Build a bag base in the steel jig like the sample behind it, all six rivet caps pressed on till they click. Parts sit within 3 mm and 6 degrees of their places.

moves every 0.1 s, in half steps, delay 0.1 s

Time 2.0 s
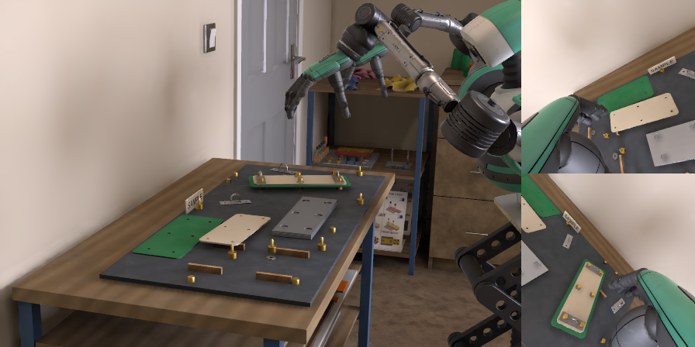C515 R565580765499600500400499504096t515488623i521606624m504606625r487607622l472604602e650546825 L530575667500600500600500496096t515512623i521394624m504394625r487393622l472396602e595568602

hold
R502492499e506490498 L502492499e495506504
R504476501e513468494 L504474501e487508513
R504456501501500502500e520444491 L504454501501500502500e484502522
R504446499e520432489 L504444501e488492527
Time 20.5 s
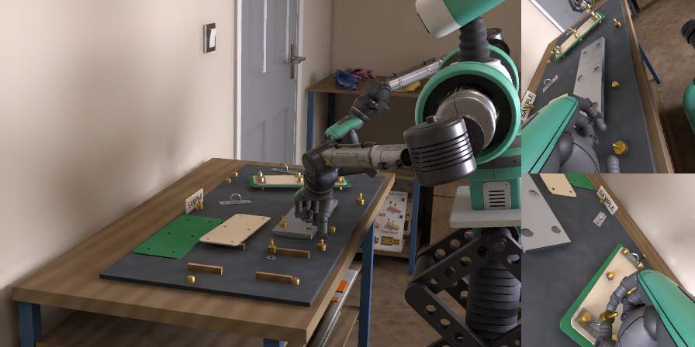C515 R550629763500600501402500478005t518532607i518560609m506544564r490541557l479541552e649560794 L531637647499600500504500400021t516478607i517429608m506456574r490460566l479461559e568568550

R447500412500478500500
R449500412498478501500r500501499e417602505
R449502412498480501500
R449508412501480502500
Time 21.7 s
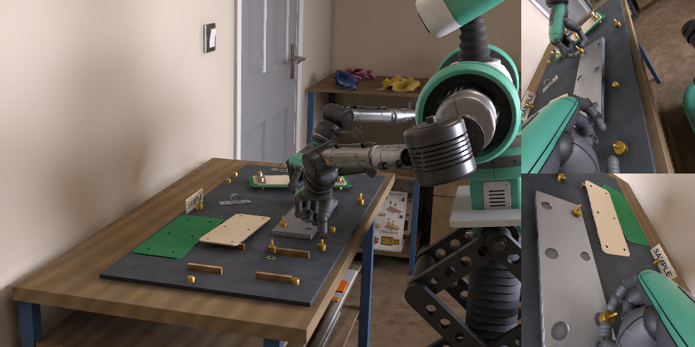C515 R527640725499600501415499447006t518532607i518560609m506545563r490542556l478542551e615598789 L531637647499600500504500400021t516478607i517429608m506456574r490460566l479461559e568568550

hold
R501506497
R503510497
R501512497
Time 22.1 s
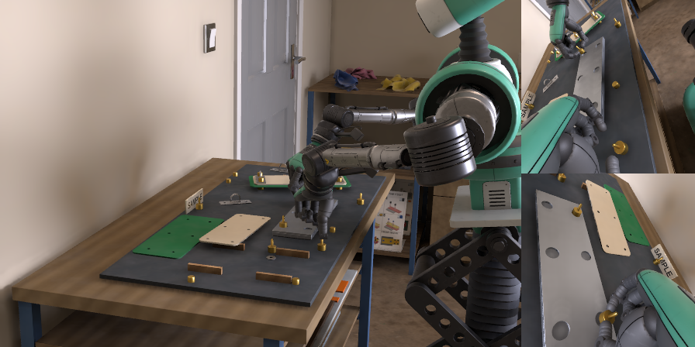C515 R528641725499600501416500446006t518532607i518560609m506545563r490542556l478542551e615598789 L531637647499600500504500400021t516478607i517429608m506456574r490460566l479461559e568568550

R498510501
hold
R500504500
hold
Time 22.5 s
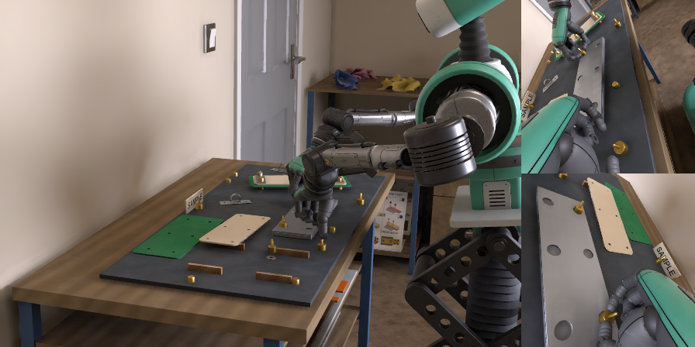C515 R527642725499600501416499446006t518532607i518560609m506545563r490542556l478542551e615599789 L531637647499600500504500400021t516478607i517429608m506456574r490460566l479461559e568568550

hold
hold
Rt500502499i501496498 L500520500t501495500i501505500
R501502502t499500500i500499500 L500538500
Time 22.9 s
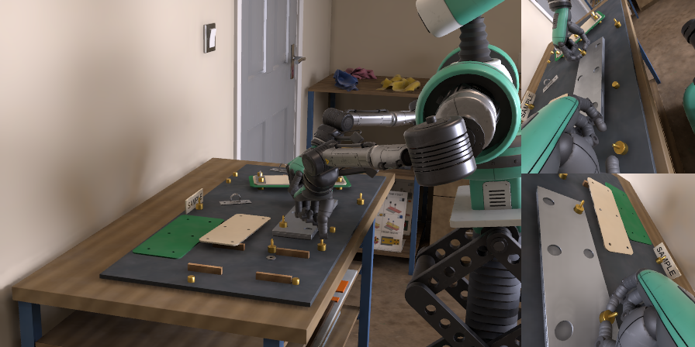C515 R527642725499600501416499447006t518532607i518560609m506545563r490542556l478542551e615599789 L531639647499600500504500400019t517477607i517430608m506456574r490460566l479461559e568569551

Rt500499500i500501500 L502540499i501505500
Rt500498500i500502500 L500530500t500498500i500505500
R500498500t500497500i500502500 L500516500t500498500i500505500
R500494500t500497501i500503500 Lt500498500i500505500
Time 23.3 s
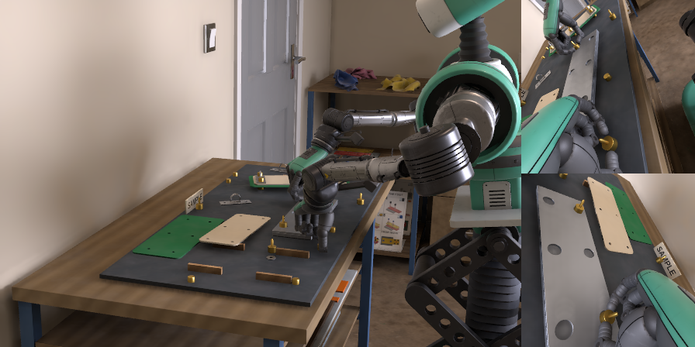C515 R527643725499600501415499447008t518530607i518562609m506545563r490542556l478542551e616599789 L531645647500600500504501400012t517473607i518436608m506456574r490460566l479461559e567572551

R500482500t499492500i499510499m500499504r500500503l500499501 Lt500497500i500505500
R504470501500498500500m500500506r500499504l500498505 Lt500496500i500505500
R522460501500488500500t499496499m500500506r500497504l500499504 Lt500496500i500505500
R544458504500476500500m500500506r500499505 Lt500499499i500502499
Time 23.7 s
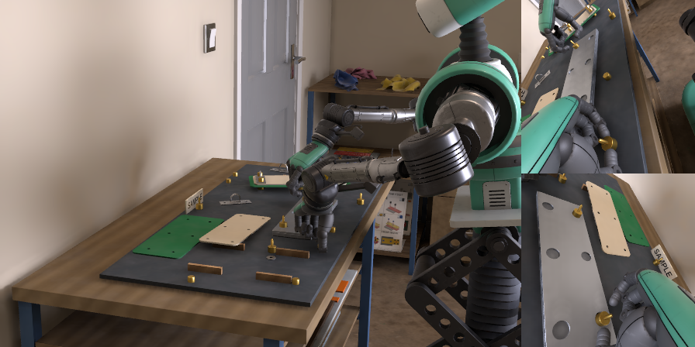C515 R528638725499600501416499445020t517522607i517571608m506544568r490542559l478540554e615598789 L531645647499600501504501400006t517470607i518440609m506456574r490460566l479461559e567572551

R565470510500470500500m500499505r500499504l500500502 L501494502t501497497i501504497m500500498r500500498l500499498
R575484511499468498500r500500504 L501488504t501495497i501506496m500500497r500500497l501500497
R582494511499468498500m500500502 L501476516m500500497r500500497l501499497
R582500512499468498500r500500502l501500502 L501468534t500494498i501508497m500500497r500500497l501499497
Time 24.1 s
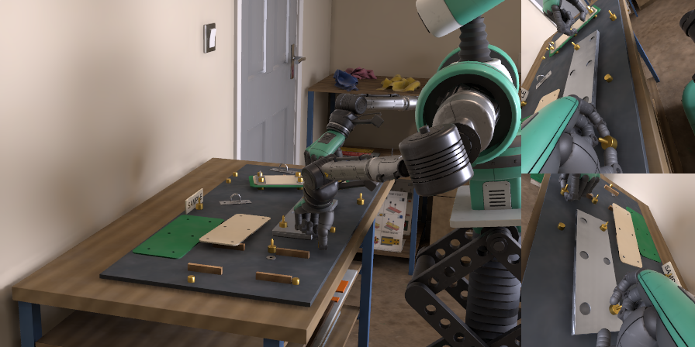C515 R542633727499600501430500429020t517522606i517572608m506543573r490540564l478540557e624590793 L531644647500600500504500400005t518469606i518441608m506456572r490460563l479461557e567572551

R582506512499466498500 L503470560m500500497r500500497
R578512512499468498500 L502478582m500500497r500500497l500500498e451582542
R559520507500474500500l500500501 L502488594m500500497r500500497l500500498e442592560
R538524506500480500500l500499501 L503494596e440588573
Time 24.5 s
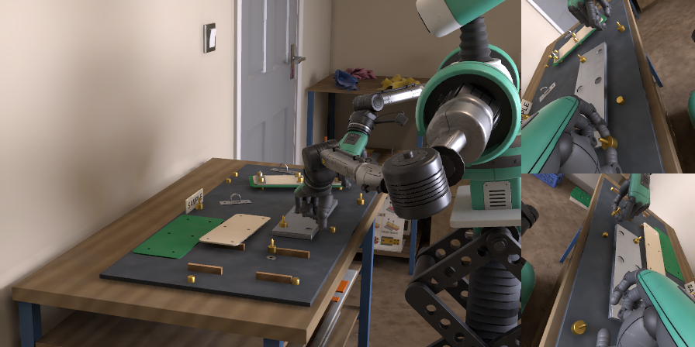C515 R558635729499600501448500415021t517522606i517572608m506544574r490540566l479540559e638577796 L532638661500600500504500400005t518468607i518441609m506456568r490460560l479460554e561583556

R518516502 L505498597m500500497r500499498l500499498e445580580
R507506502499496498500 L505500595
L505500595t500495497m500500497r500499498l500499498
R500500500 L504502594
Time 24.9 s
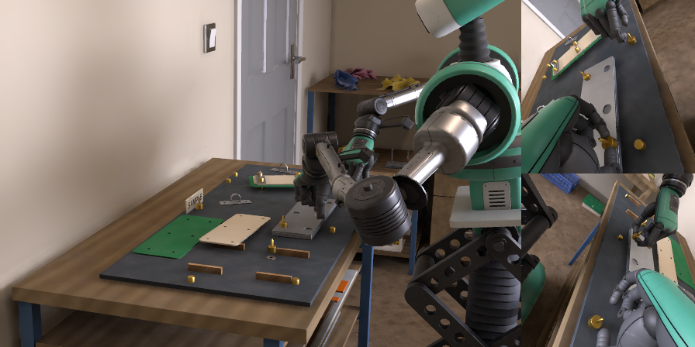C515 R562637730499600501454500411021t517522606i517572608m506544574r490540566l479539559e641574796 L533638681500600500504500400005t518468607i518441609m506456565r490459558l478459552e549600573

L505506577
L503508554i502508495m500499499r499498499
L502506525
L500502506
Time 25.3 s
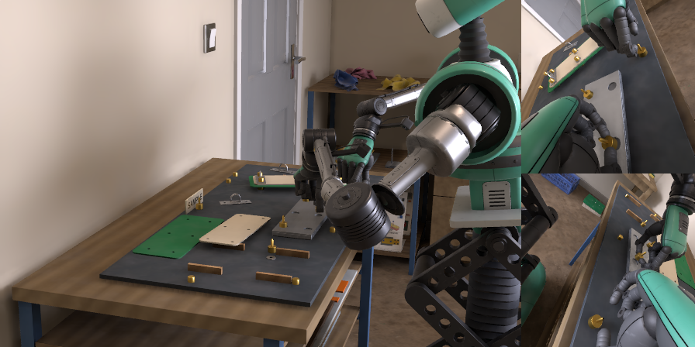C515 R562637730499600501454500411021t517522606i517572608m506544574r490540566l479539559e640574796 L533639696500600500504500400005t518468607i518441609m506455563r490458556l478459551e543608588

hold
hold
L499504498
L499510498
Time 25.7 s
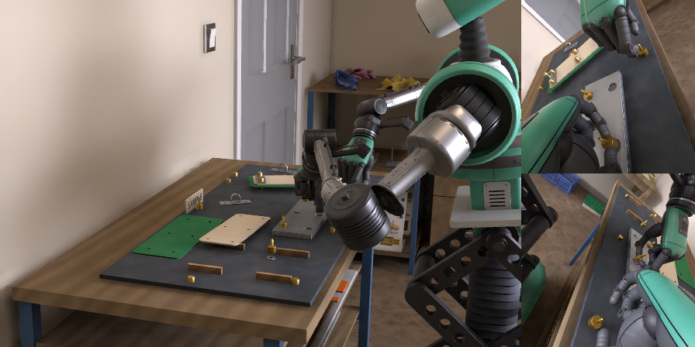C515 R562637730499600501454500411021t517522606i517572608m506544574r490540566l479539559e640574796 L533639696499600501504501400005t518468607i519441609m506455563r490457556l478459551e543608589

L499512498
L498510501
L498508501
hold
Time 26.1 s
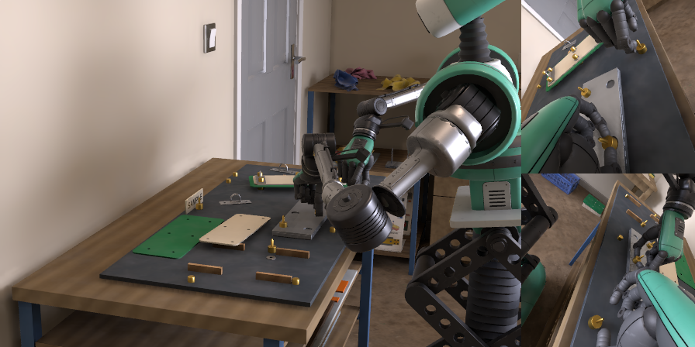C515 R562637730499600501454500411021t517522606i517572608m506544574r490540566l479539559e640574796 L533642696499600501504501400005t518468607i519441609m506455563r490457556l478459551e543609589

hold
hold
R500520500t500503500i500497500 L500500500t500497498i501506497
R502538499t501505500i501495500 L500502500t500499499i500502499
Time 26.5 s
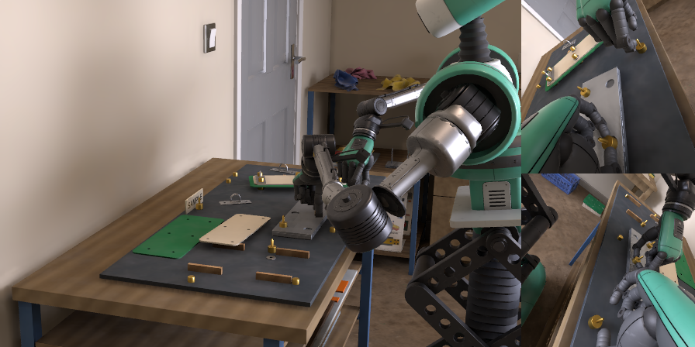C515 R562638730499600501454500411020t517522606i517572608m506544574r490540566l479539559e640574796 L533642696499600501504501400005t518468607i519440608m506455563r490457556l478459551e543609589

R502540499i501495500 Lt500501500i500499500
R500528500i500495500 Lt500502500
R500516500i500495500 L502498499t500502500i500498500
Rt500501500i500495500 L502494499t500503500i500497500
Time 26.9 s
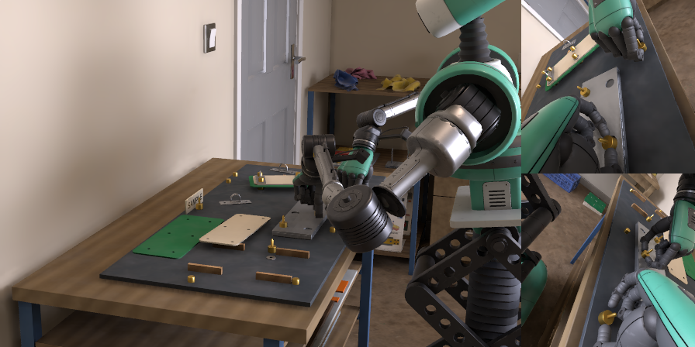C515 R562645730499600501454500411012t518527606i517565608m506544574r490540566l479539559e640577796 L533642696499600501504501400008t518470607i519439608m506455563r490457556l478459551e543609589

Rt500502500i501495500 L500482500t499506500i499493500m500500502r500501501l500501501
Rt500504500i501495500 L497470497t499508500i499490500m500501506r501503503l501503503
Rt500504500i501495500 L490458484500506500500t499505500m500502507r500502506l501502505
R500498500t500501500i500499500 L482456464500514500500i499496499m500501507r500501504
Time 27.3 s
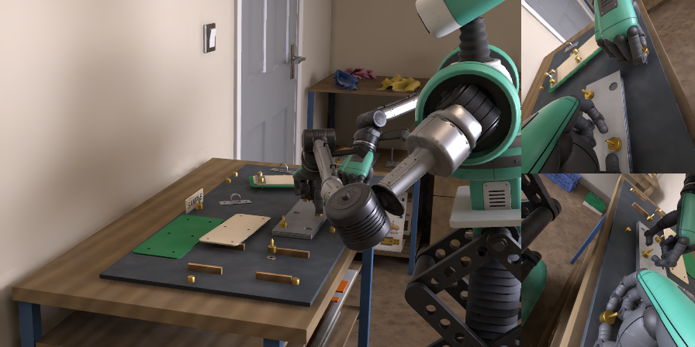C515 R562645730499600501454500411007t517530607i518560609m506544574r490540566l479539559e640577796 L532637694499600501503501400020t517478607i518429608m506456568r490460559l479461554e542607588

R500494500t500501499i500497498m500500499r500500499 L469470441500522500500m500500505r500500503
R498488501500502500500t501504497i501495496m500500497r500500497l501500498 L459486421500528500500m500500504r500500502l500500502
R492476496500508500500t501506497i501494496 L454496412499532498500r500500502l500501502
R482466491500516500500m500500497r500500497l501500497 L453498410499534498500m500500501r500500502l500500502
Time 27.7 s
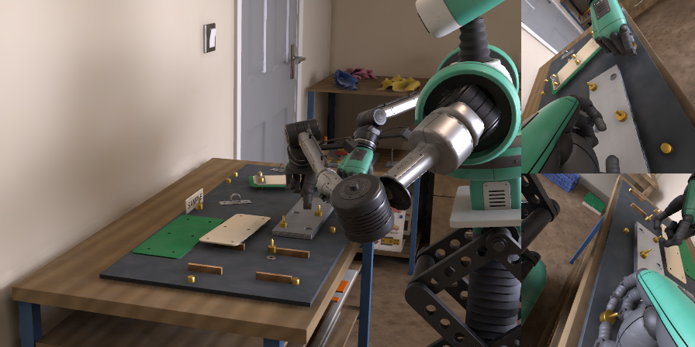C515 R562644730499600501453500412006t518531606i518560608m506544572r490540564l479539558e640577796 L526633682499600501487501401020t517478607i517428607m506457573r490460563l479461557e543601580

R458468482500522500500t500505498i501492497m500500497r500500497 L453500410500534500500r500500502l501500502
R437478475500528500500m500500497r500500497l501500497 L454500412500534500500r500500502
R428490469500530500500m500500497r500500497e435564490 L454502412498534501500r500500502
R428498469500530500500e434558484 L454502412498534501500l500500501
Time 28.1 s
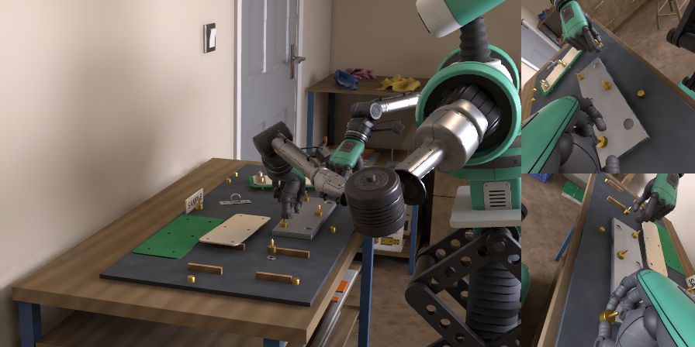C515 R552638726500600500438500421005t518532606i518560609m506544568r491540561l480539555e634583795 L516633663499600501463501407020t517478607i517428607m506457574r490460565l479461559e547596571

R441506476501526502500m500500497r500501497l500500498 L453500410498534501500
R460508482501518502500 L457504415499532498500
R482508491500510500500m500500497l500501498 L470518443499524498500
L484526472498514501500
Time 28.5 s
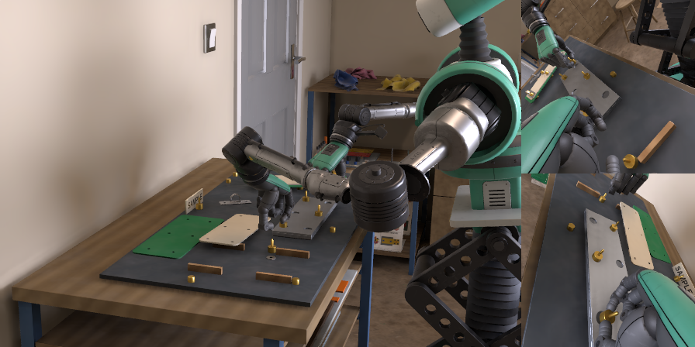C515 R541639721500600500426500432005t518532607i518560609m506544565r491540558l479539553e622594792 L506634644500600501442501419020t517478607i517428607m506457574r490460566l479461560e548592569

R500500500501500502500m500501498r499501499l500501499 L497520491
L499508498
hold
Rt499505498r500502499l500501499
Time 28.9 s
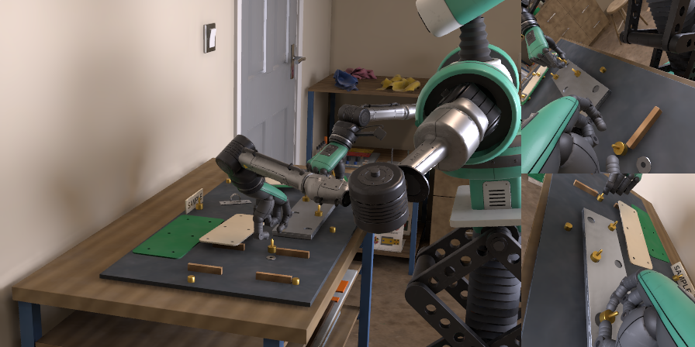C515 R541639721499600501426500433006t518532607i518560609m506545563r490541557l479540552e622594792 L505637643500600500440500420020t517478607i517428607m506457574r490460566l479461560e548593569

R500502500
R503506501
R504512501
R502512499
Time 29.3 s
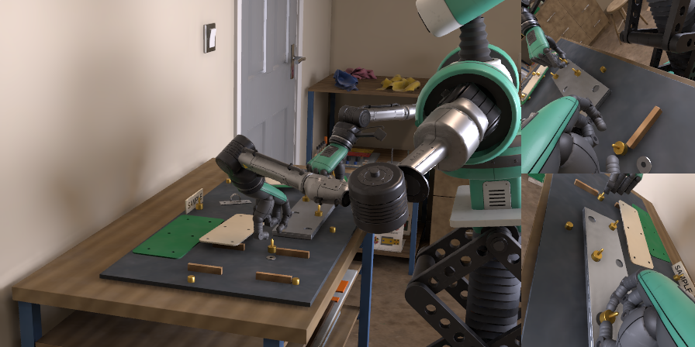C515 R541641721499600501426500432006t517532607i518560609m506545563r490543556l478541551e623594792 L505637643500600500440500420020t517478607i517428607m506457574r490460566l479461560e548593569

R497510499
R496506499
R498504501
hold
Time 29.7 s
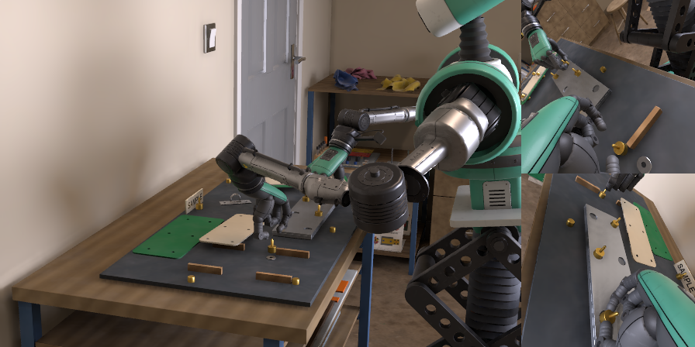C515 R541642721499600501426500433006t517532607i518560609m506545563r490543556l478541551e623595791 L505637643499600500440500420020t517478607i517428607m506457574r490460566l479461560e548593569

hold
hold
R502500499t500502499i501496498 L500520500t500495499i500505500
R502502499t501500500i500499500 L500538500500502500500
Rt500499500i500501500 L500540500t501496500i501505500
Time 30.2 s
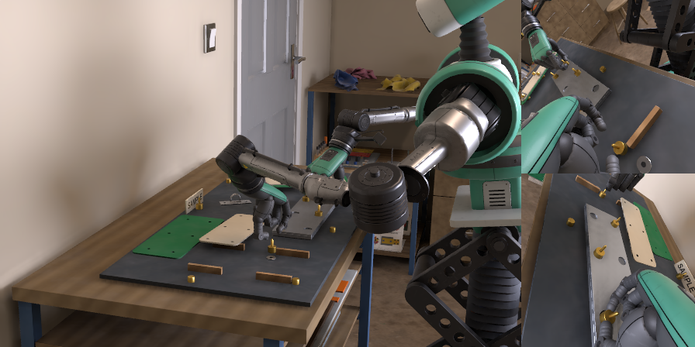C515 R541643721499600501426500432006t517532607i518560609m506545563r490543556l478541551e623595791 L505640643499600500440500420017t517476606i517431608m506457574r490460566l479461560e548594570

Rt500498500i500502500 L500530500i501505500
R500498500t499497500i499503500 L500516500t500499500i500505500
R500494500t499497500i499503500 Lt500498500i500505500
R500482500t499492499i499510499m500499504r500499504l500500502 Lt500497500i500505500
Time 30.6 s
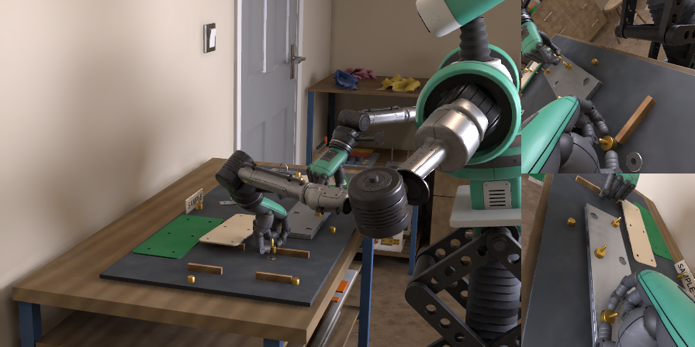C515 R541643721499600501426500432009t518529607i518562608m506545563r490543556l478541551e623595791 L505645643500600500439500421011t517473607i518436608m506457574r490460566l479461560e549596570

R496470499t500493500i499509499m500498507l500499503 Lt500496500i500505500
R472460499503494503500t500496500m500499508r500497504l501498506 Lt500496500i500505500
R444458498506488506500i500502500m500500506r500499505l500499504 Lt500500499i500501499
R418470494510484511500m500501504r500499505l500500503 L500496500t501498498i501503498m500500498r500500498l500499498
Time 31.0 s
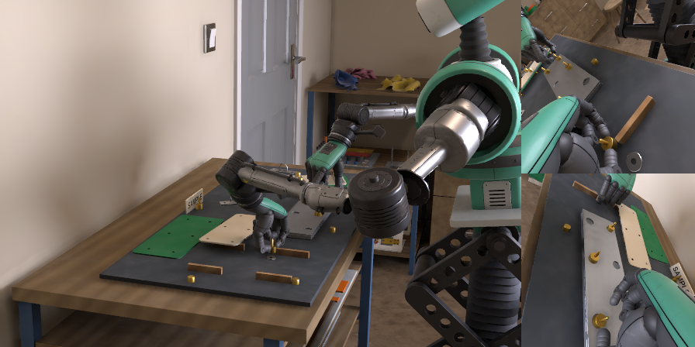C515 R539637721498600502427500431020t517522607i517571608m506543569r490541560l478540554e620594791 L505645643499600500439500421006t517470607i518440609m506457574r490460566l479461560e549596570

R401486493513482513500r500500504l500500502 L501490502500498500500t501495497i501505496m500500497r500500497l501500497
R392496494513480515500m500500502 L504478507500490500500m500500497r500500497l501500497
R392498494511480515500l500500502 L511470515500482500500t500494498i501507497m500500497r500500497l501499497
R394500493512480517500r500500501 L523470530500472500500t500495498m500500497r500500497l501500497
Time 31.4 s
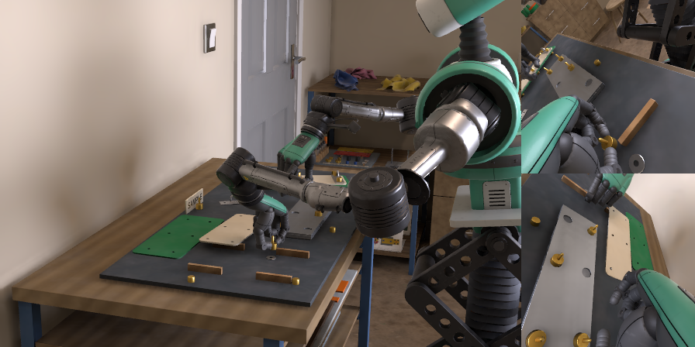C515 R516633720488599510438500421021t517522607i517572608m506543574r490540565l478539558e600600783 L506642644499600500443500418005t518468606i518440608m507457571r490460563l479461557e549594569

R394500493512480517500 L534476544500466500500m500500497r500500497l500500498e512484479
R392500494510480518500l501499501 L541486554502464499500m500500497r500500497l500500498
R392500494508480518500 L542492556502462499500
R393500496509480520500e437484451 L542498556502462499500m500500497r500499497l500499498
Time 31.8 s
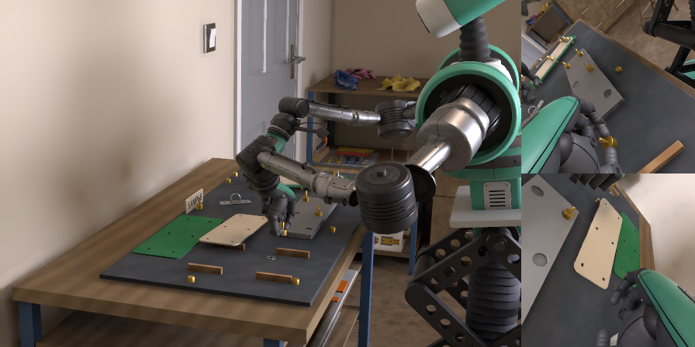C515 R496633719478596514449501414021t517522607i517572608m506543574r490540566l478539560e588600775 L512638652499600500461500408005t518468606i518440608m507457567r490460560l479461554e551592566

R393502496509480520500 L542500556500462500500
R391504497509480520500 L542500556500462500500
R398508497506482519500 L539504554500464500500m500499498r499499499l500499499
R422516499505486515500 L531506542502470499500
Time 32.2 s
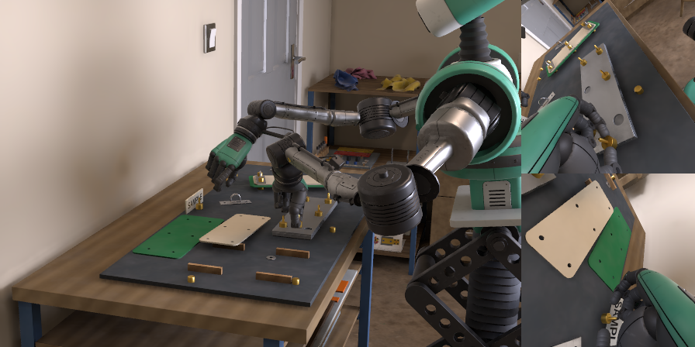C515 R473634718464592516462501407021t517522607i517572608m506543574r490540566l479539560e574596763 L521638664499600500488500401005t518468606i518440608m507457565r490459557l479460552e552593566

R451522500504490511500 L523508530502478499500
R479516501 L514504516m500499499r500498499l500499499
R494506502 L506502504501496502500
L500500500
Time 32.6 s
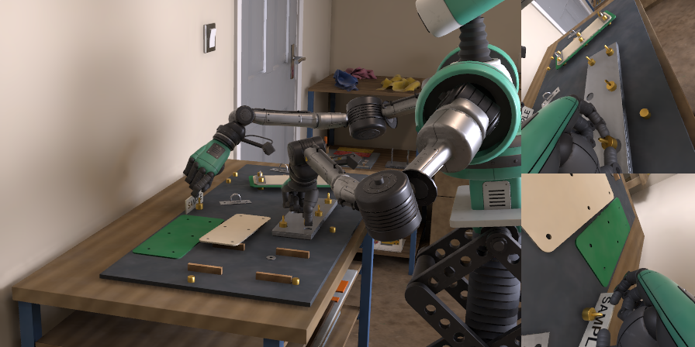C515 R461637717456588515470501405021t517522607i517572608m506543574r490540566l479539560e568595754 L525639671500600500504500400005t518468606i518440608m507455563r490458556l478459551e552596567

hold
hold
hold
L501506497
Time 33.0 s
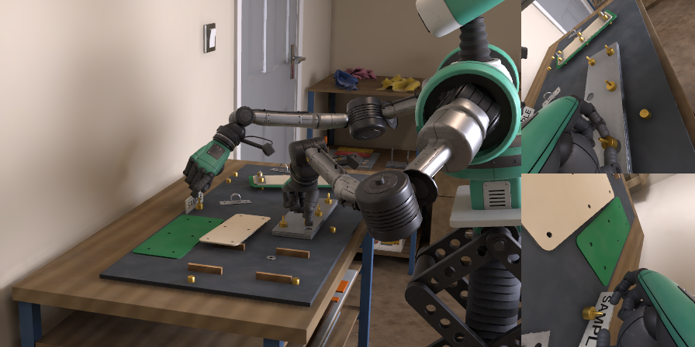C515 R461637717455588515469501405021t517522607i517572608m506543574r490540566l479539560e568595754 L525639671499600501504501400006t518468606i518440608m507455562r490457556l478458551e552596567

L501510497
L499512498
L498512501
hold
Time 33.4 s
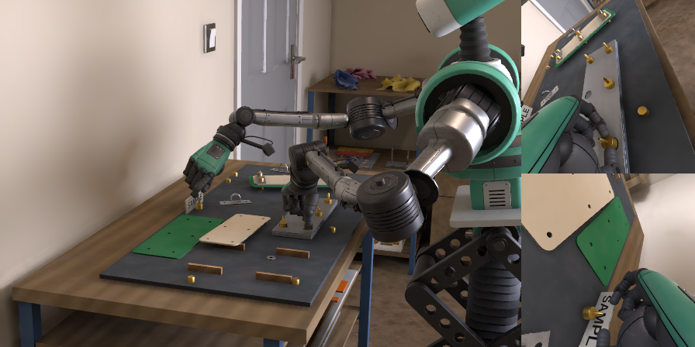C515 R461637717455588515469501405021t517522607i517572608m506543574r490540566l479539560e568595754 L525641670499600501504501400006t518468606i518440608m507455562r490457556l478458551e553596567

hold
L500500500
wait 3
R501518496t500505500i500495500 L500500500t500498499i501504498
R499536492 Lt501500500i500501500
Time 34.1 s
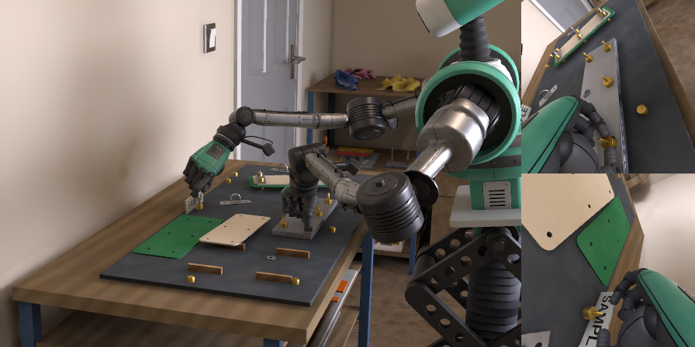C515 R461637717455588515469501405021t517522607i517572608m506543574r490540566l479539560e568595754 L525642671499600501504501400006t518468606i518440608m507455562r490457556l478458551e553597567

R500540494i501495500 Lt500501500i500499500
R499528498i501495500 L500500500t500502500i500498500
R500516500t501501499i501495500 Lt500503500i500498500
Rt500502499i500495500 L500494500t500503500i500497499
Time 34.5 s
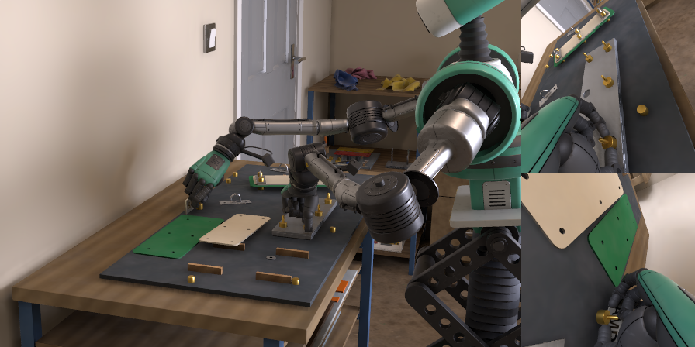C515 R461644716455588515469501405013t517527607i518566608m506543574r490540566l479539560e568597752 L525642671499600501504501400008t518469607i518438608m507455562r490457556l478458551e553597567

Rt500498500i500495500 L500482500t499508499i499490499m500501504r500502504l500502503
Ri501495500 L497470499t498512501i498486499m500502507r500501504l500501503
Rt500497500i501495500 L476462491500496500500t498511502i498488500m500501508r500502507l501502506
Ri501495500 L447462482502494499500t498506500m500500506l501501503
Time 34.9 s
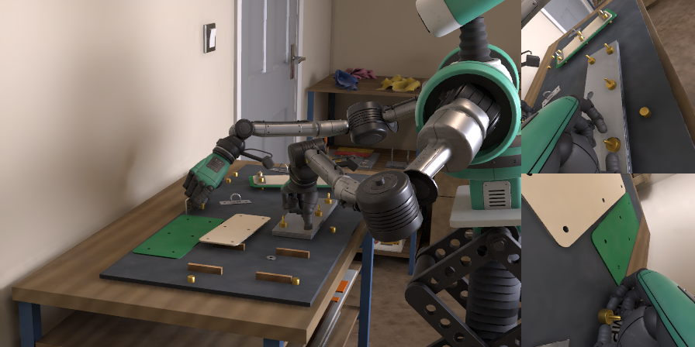C515 R461645716455588515469501405010t517526607i518559608m506543574r490540566l479539560e568598751 L525639670499600501504501400021t517478607i517429607m507456566r490458559l478459553e552596567

R501494502i500495500 L420476470502492499500m500500505r500500503
R502488499i500495500 L403490463502490499500t500500499r500500502l500500502
R515476495500504500500t500502500i500499499 L396498461502488499500r500500502
R533468491500512500500t500505499i500498497m500500498r500500498l500501498 L396498461504488501500
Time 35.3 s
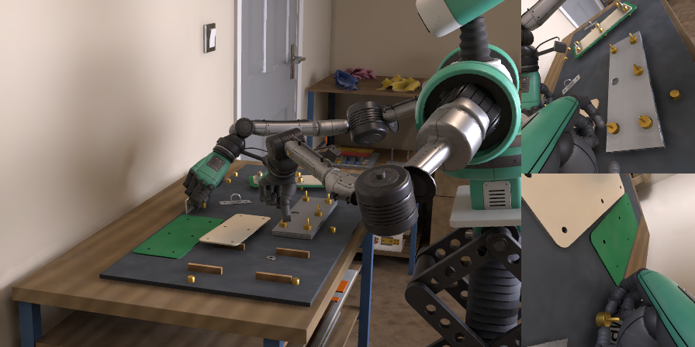C515 R461644716455588515469501405009t517525606i519554609m506543574r490540566l479539560e568597752 L510634665500600502510502401029t516484607i516422608m507457573r490459564l478460556e551593567

R560470484498518501500t500507498i501496496m500500497r500500497l501500497 L396500461503488501500r500500502l500500502
R583478476498522501500i501495497m500500497l501500497e551516565 L396500461503488501500
R594490473500522500500i501494497m500500497r500500497l501500497 L396500461503488501500l501500501
R596494472500522500500t500502498m500500497r500500497 L396500461503488503500
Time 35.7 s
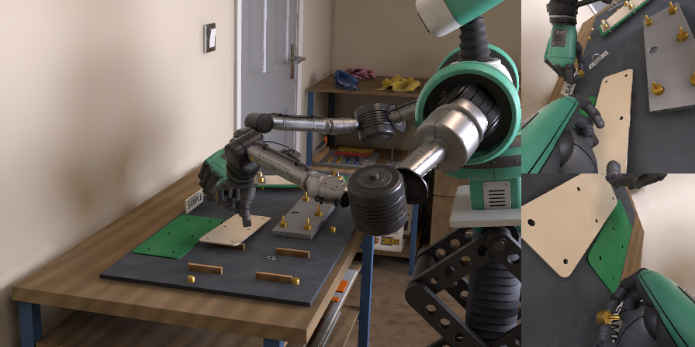C515 R475638713457588521457500410006t517529606i519556608m507543571r490540563l479539557e579601766 L485634656500600504520504402029t516484607i516422608m507457574r490459566l478461559e546595572

R594498473499524498500m500500497r500500497l500500498 L396498461503488503500
R594500473499524498500m500500497r500500497l500500498 L396498461503488501500e463494542
R594500473499524498500 L394500462501488502500
R594502473500524500500m500500497r500501497l500501498 L394500460501488504500
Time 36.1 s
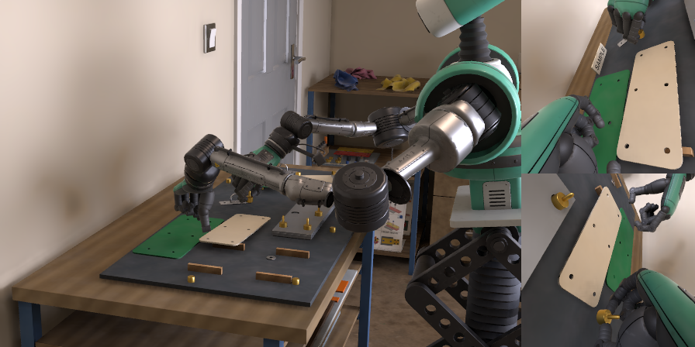C515 R492637708460588526444500417006t517529606i519556608m507544568r491540560l479539554e586605770 L466634649499600507527507404029t516484607i516422608m507457574r490459566l479460559e541595579

R592504473502522499500 L396502461501488504500
R588504474501522497500m500500497r499501498l500501498 L403504463501488504500
R573506478499520498500 L433520476501492502500
R554510484499514498500 L467534490499496503500
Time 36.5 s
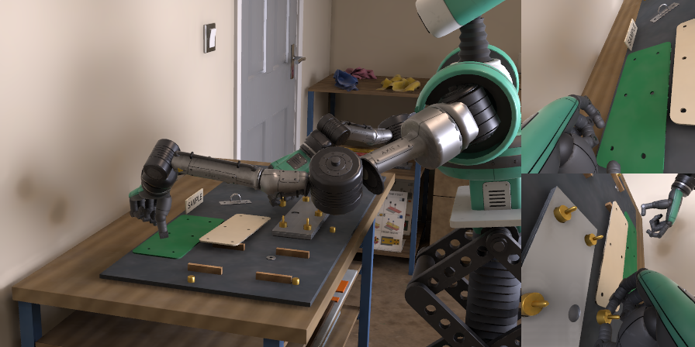C515 R512638702465588532431499427006t517529606i519556608m507544565r490541557l479540552e594610772 L444635641498600508535509407029t516484607i516422608m507457574r490459566l479460559e531591593

R531508492501508497500m500501499r500502499l500501499 L489528498499498503500
L497510499
L499500498
hold
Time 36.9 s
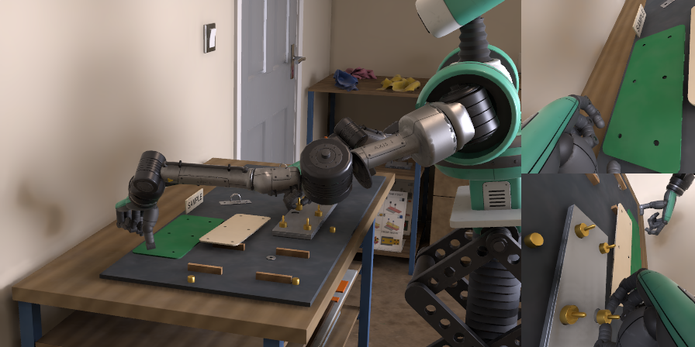C515 R519639700468588535426500432006t517529606i519556608m507544563r490542556l478541551e596613771 L440640639497600509536509407029t516484607i516422608m507457574r490459566l479460559e529590599

hold
R497504499
R496508499
R496510499
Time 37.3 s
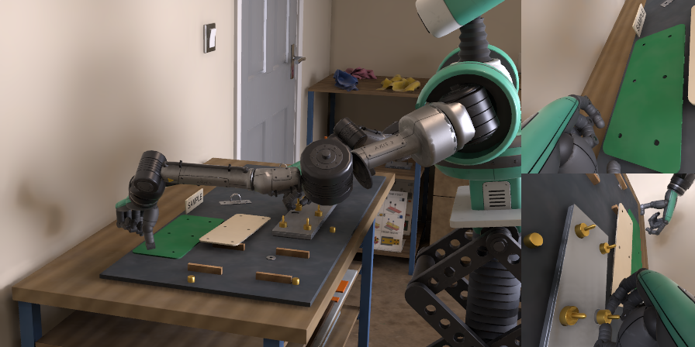C515 R519640700468588535426500432006t517529606i519556608m507545563r490543556l478542551e596613771 L440640639497600508536509407029t516484607i516422608m507457574r490459566l479460559e529590599

R496510501
R498508501
hold
R500502500
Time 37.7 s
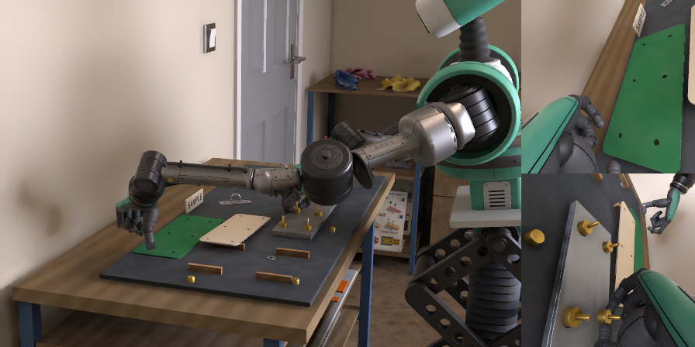C515 R518641700468588535426500432006t517529606i519556608m507545563r490543556l478542551e596613770 L440640639497600508536509407029t516484607i516422608m507457574r490459566l479460559e529590599

hold
hold
R500494500
R502488499
